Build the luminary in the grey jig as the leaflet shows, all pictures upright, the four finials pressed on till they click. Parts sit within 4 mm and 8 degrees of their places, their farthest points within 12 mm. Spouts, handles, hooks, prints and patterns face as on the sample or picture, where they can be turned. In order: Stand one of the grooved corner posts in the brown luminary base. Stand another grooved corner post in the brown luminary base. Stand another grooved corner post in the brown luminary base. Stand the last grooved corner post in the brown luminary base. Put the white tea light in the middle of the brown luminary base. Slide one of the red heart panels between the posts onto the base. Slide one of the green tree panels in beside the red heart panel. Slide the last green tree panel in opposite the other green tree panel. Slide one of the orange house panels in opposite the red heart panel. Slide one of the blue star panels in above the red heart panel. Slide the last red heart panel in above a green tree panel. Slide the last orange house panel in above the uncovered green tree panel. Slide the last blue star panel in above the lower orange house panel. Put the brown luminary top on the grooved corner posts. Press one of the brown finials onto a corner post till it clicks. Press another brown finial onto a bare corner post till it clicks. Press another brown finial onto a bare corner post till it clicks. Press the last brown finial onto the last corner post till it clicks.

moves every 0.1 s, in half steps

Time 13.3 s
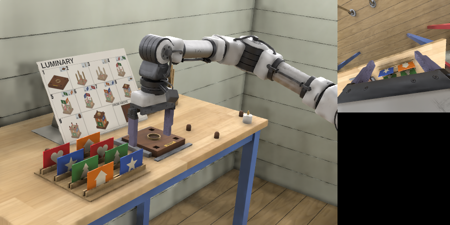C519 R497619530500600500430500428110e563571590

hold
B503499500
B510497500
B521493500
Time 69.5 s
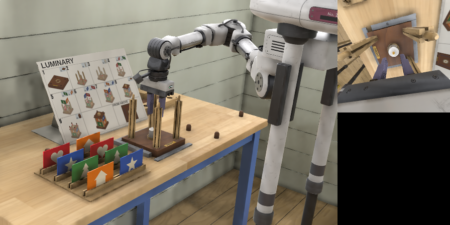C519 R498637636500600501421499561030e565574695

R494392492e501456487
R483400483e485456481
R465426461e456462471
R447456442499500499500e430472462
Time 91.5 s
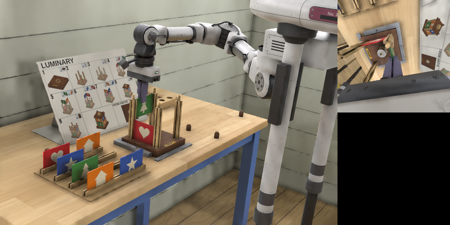C519 R486634642500600500421500561002e560578695

R500582500
R500558500
R500536500
R500520500
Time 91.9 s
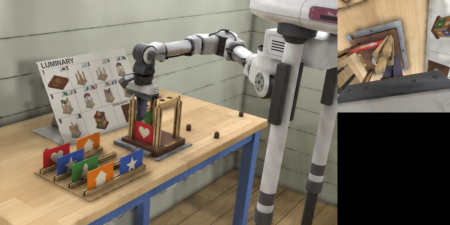C519 R486647642500600500421500561002e559585696

R500508500
hold
hold
R500502500500500500516
R500500500
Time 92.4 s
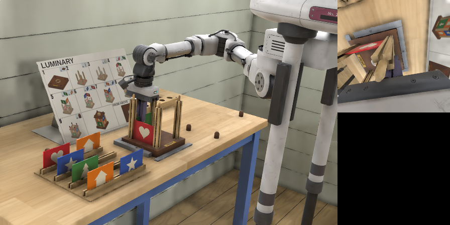C519 R486648642499600500421500561002e559585696

hold
hold
hold
R500484500
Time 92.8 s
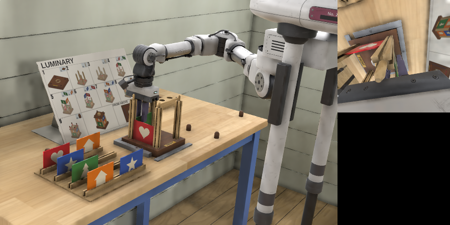C519 R486648642499600500421500561018e559585696

R500466500500500500512
R500438500
R500416500
R500400500
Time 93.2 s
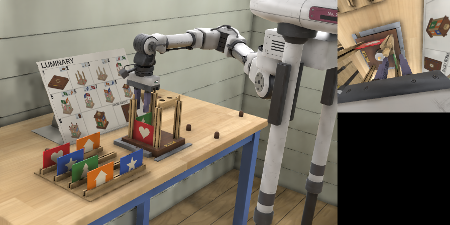C519 R486636642499600500421499561030e560579695

R498396496e499456489
R492406479e483460483
R485424460
R474460436
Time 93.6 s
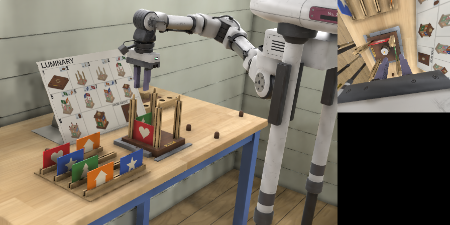C519 R484617638499600500421500561030e557570691

R464494417
R461520406
R460532403
R460538403
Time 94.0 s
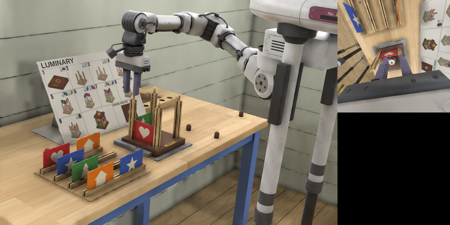C519 R476619620500600500421500561030e541568682

R461538406
R461538406
R462538404
R460538403
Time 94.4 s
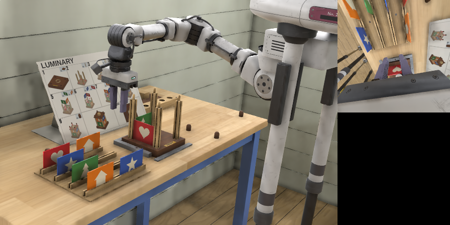C519 R468627600500600500421500561030e526570669

R460536403
R459536405
R461536406
R462538404
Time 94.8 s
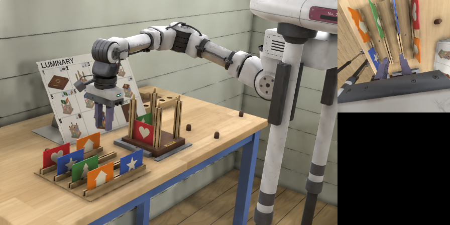C519 R459635579500600500421500561030e513575652

R462538404
R461534409
R464530417
R474524439499500501500
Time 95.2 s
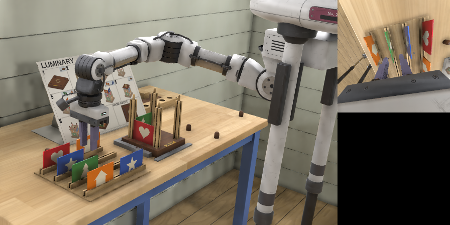C519 R452641562500600500421500561030e505580633

R484516461
R492506482
hold
R500500500
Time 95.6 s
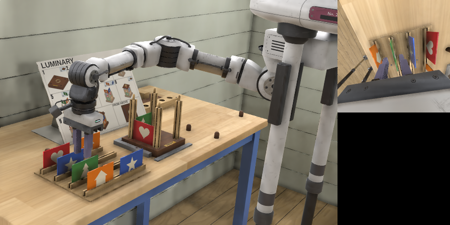C519 R449644555499600500421500561030e503582628

hold
hold
R501508501
R501518501
R501530501
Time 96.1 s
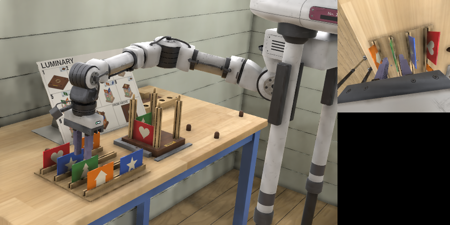C519 R450646555499600500421500561030e503582628

R500538500
R500534500
R500524500
R500512500
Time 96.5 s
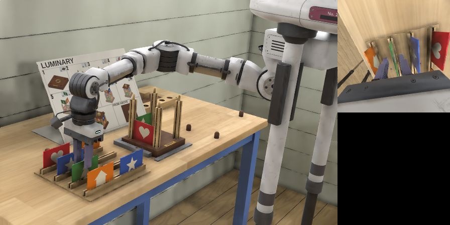C519 R450653555499600500421500561030e503586628

hold
hold
R500500500499500499470
hold
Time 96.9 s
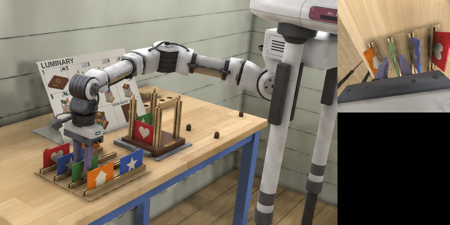C519 R450653555500600499421500561030e503586628

hold
hold
hold
hold
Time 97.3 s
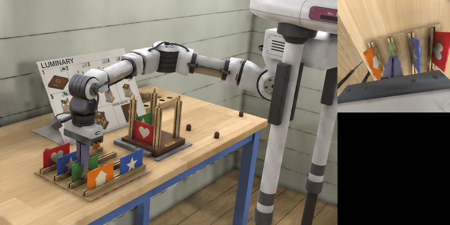C519 R450653555500600499421500561003e503586628

hold
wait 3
R500486500
R500470500
R500442500
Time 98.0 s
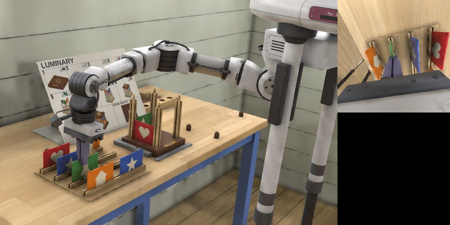C519 R450650555500600499421500561002e503585628

R503424503
R515424513
R531438525
R552454544499500501500
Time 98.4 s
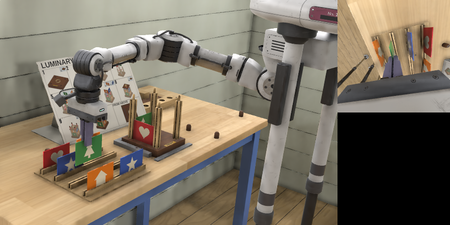C519 R453636558499600499421500561002e505577632

R569466558
R577470566
R580470566499500499500e543482587
R580472566
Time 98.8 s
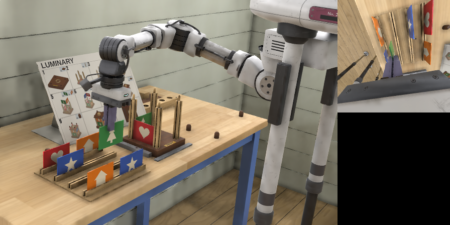C519 R468628570498600498421500561002e513571650

R582472568497500500500
R582472568
R580470566
R578470569500500500500
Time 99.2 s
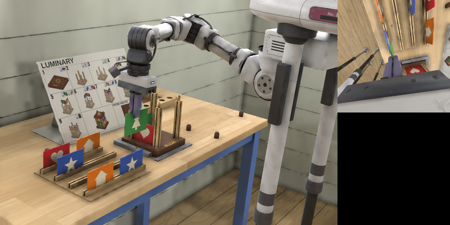C519 R485622584497600496421500561002e526567668

R575472572
R572472575499500499500
R567470578499500499500
R561470581497500500500e590514564
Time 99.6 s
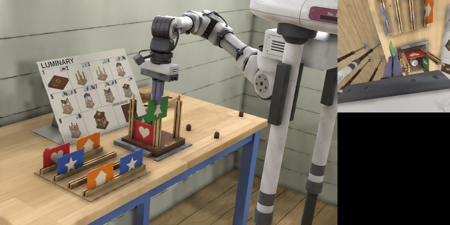C519 R500616600496600495421500561002e543566682

R559472584e593522561
R554472583
R546474578500500500500
R532482558
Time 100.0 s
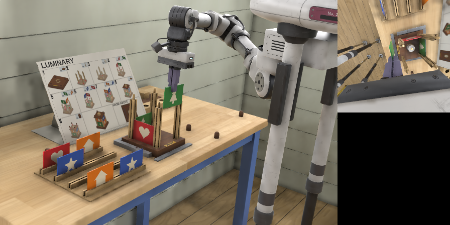C519 R512610617496600494421500561002e563570694

R521488537
R508494518
hold
hold
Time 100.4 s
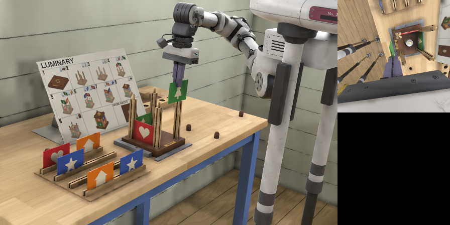C519 R514609622496600495421500561002e568572696

hold
R490502505
R482502511
R475504516499500499500
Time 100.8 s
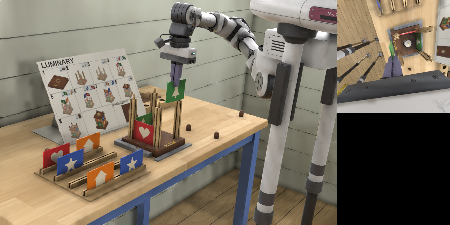C519 R512609623496600494421500561002e568572696

R474506517
R478506513
R486506506
R493506499
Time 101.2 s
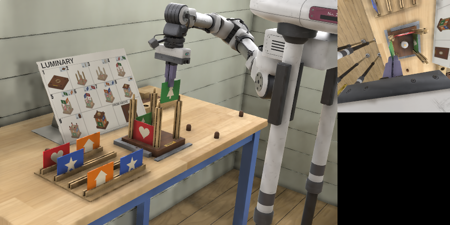C519 R508610626497600494421501561002e567573696

R497508497
R499510499
R500510500
R500508500
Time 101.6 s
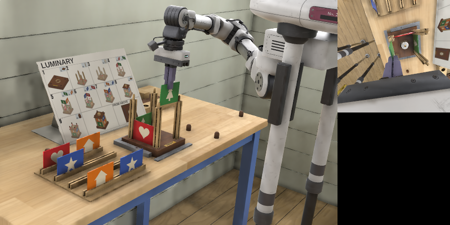C519 R508612625496600494421501561002e566574696

R500508500
hold
hold
hold
R503500503
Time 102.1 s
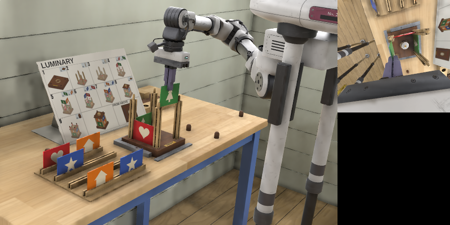C519 R508613625496600494421501561002e566575696

R504498504500498500500
R503502503
R501508501
R500510500
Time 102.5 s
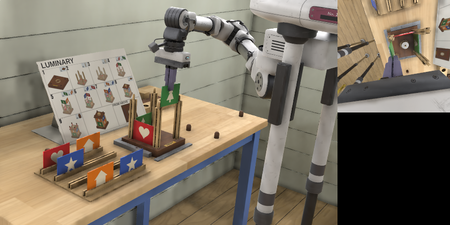C519 R508614626496600494420501560002e567575696

R500506500
R500504500
hold
hold
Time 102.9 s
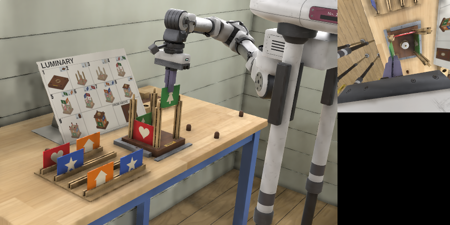C519 R508615626496600494420501560002e567576697

hold
R499506499504500498500
R497512497507500495500
R498524496507500495500
R500536497504502498500
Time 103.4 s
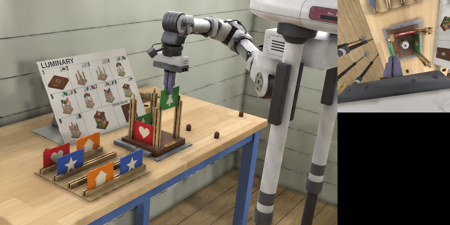C519 R508617625499600497420501560002e565575696

R500562500
R499586501
R500602500
R500600500e496556507
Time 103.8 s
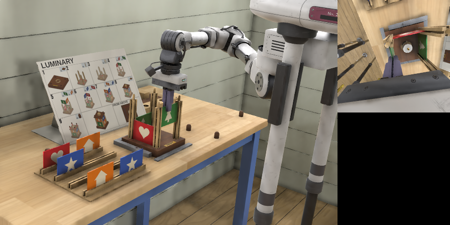C519 R508634625499600498421500561002e564582697

R501580501
R501556501
R500534500
R500520500
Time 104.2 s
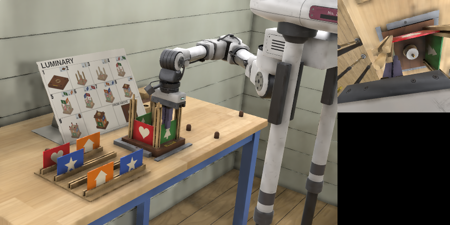C519 R508647625499600498421500561002e564589698

hold
hold
R501504501500500500500
hold
R500504500500500500516
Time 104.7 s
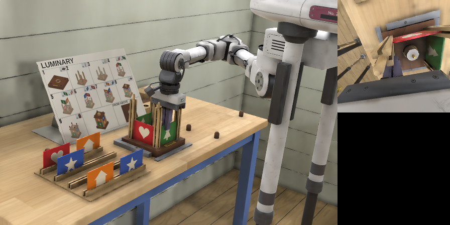C519 R508648625498600499421499561002e564589698

hold
R500500503
hold
R500500500
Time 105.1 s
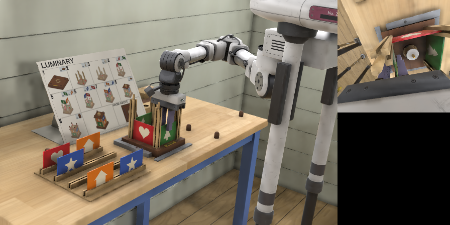C519 R508648626499600499421500561018e564589698

hold
hold
hold
R500486500
R500466500500500500512
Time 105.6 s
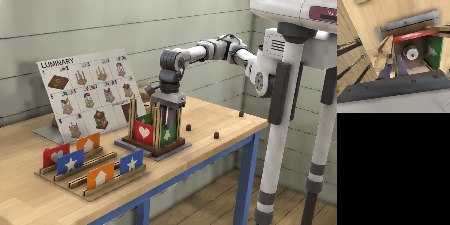C519 R508646625499600499421500561018e564589698

R500438500
R500414500
R500398500
R496394499
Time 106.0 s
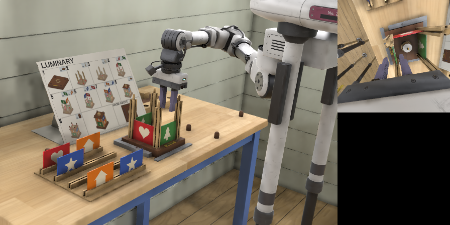C519 R508627625498600499421499561030e564580697

R481408491501500499500
R459428482
R433466473
R416502465
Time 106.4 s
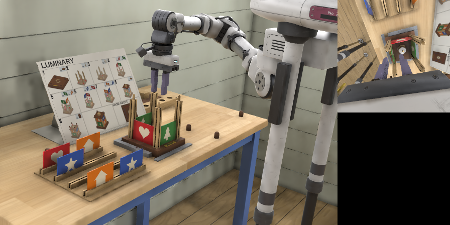C519 R498616621499600499421500561030e557572692

R407530463
R406540461500500500500e417520455
R404544460
R404546460
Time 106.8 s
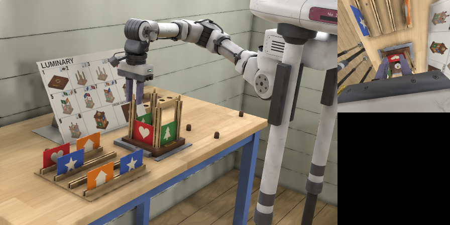C519 R478624613500600499421501561030e539574682

R403546462
R404546463
R406546461
R406546461
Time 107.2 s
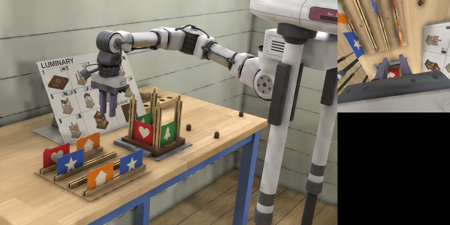C519 R458633605500600499421501561030e524579670

R413548465
R426550472
R452546481501500501500
R478538491
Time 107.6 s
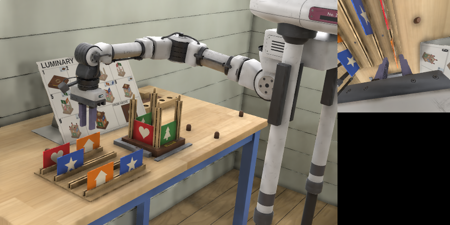C519 R445642600500600500421500561030e515584658

R494522497
hold
hold
hold
R499510501
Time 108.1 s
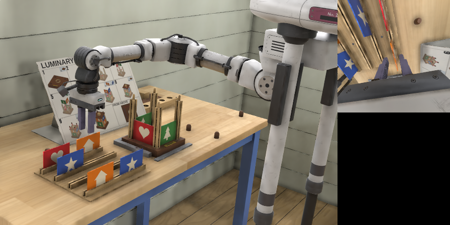C519 R445644600500600500421500561030e514585658

R499520501
R500532500
R500538500
R500534500
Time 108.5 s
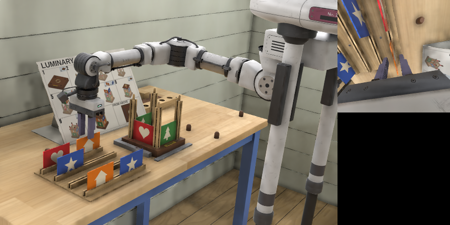C519 R445650600500600500421500561030e514588658

R500524500
R500512500
R500504500
hold
R500500500500500500470
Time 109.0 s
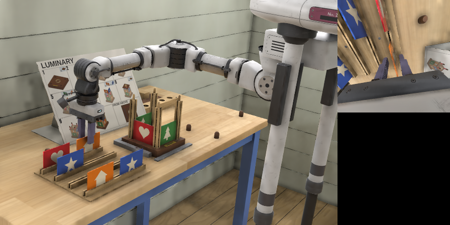C519 R445653600500600500421500561030e514590658

hold
hold
hold
hold
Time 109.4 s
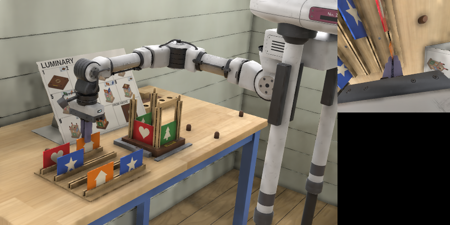C519 R445653600500600500421500561002e514590658

hold
hold
hold
R500486500
R500468500
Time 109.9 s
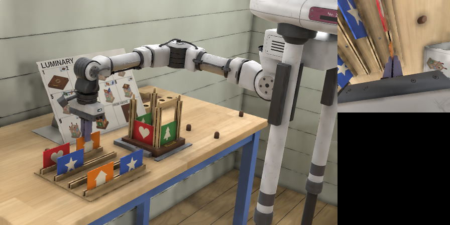C519 R445651600500600500421500561002e514590658

R500440500500492500500
R500420500499482499500
R500406500499472499500
R503402500497466500500
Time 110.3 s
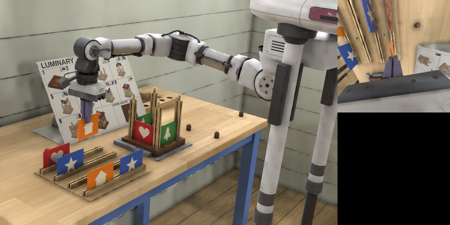C519 R445634600500600499412501548002e514582657

R507400504497464500500
R516404512499462499500
R533416524500462500500
R549428535500462500500
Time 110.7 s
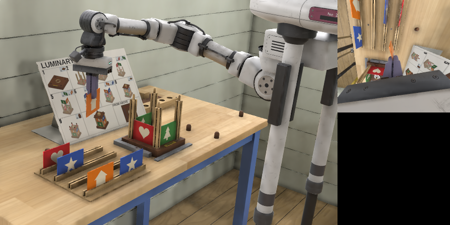C519 R450615603500600498403501522002e518574659

R561446549499462499500
R571462555497462497500
R576474559499464499500
R577476561499464499500e567484563
